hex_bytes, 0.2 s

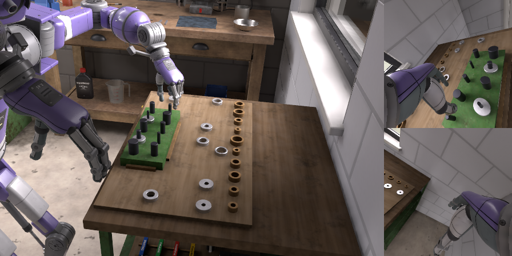R -178 365 498, 0 100 0, 97 0 -22, 96, tips 15 -12 123, 21 106 124, 4 106 125, -13 107 122. L -52 576 1122, 0 100 0, -69 0 72, 33, tips 15 -14 124, 15 -80 125, 7 -44 74, -10 -40 65. Base. Camera 690, 2 51 86, 100 -4 0

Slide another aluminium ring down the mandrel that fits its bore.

80080080080080080000080080080080080080080080080080080080064968988A7FE7FE880A7E800800800800800800800800800800800800800800800
